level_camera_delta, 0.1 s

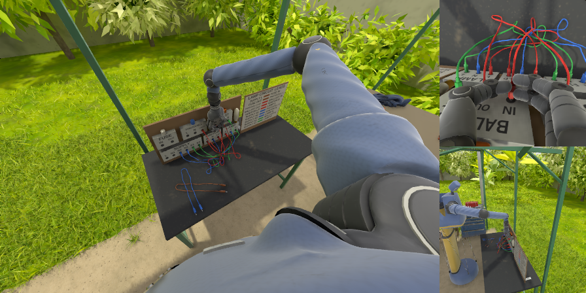R -18 694 769, 6 100 7, -86 8 -50, 1, tips 0 -13 160, 15 9 161, -15 11 161. Base. Head -23 49. Camera 913, 0 76 65, 100 0 0

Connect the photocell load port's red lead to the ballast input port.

R496497506500500500499t500522484i500483488m500479487 B500500500
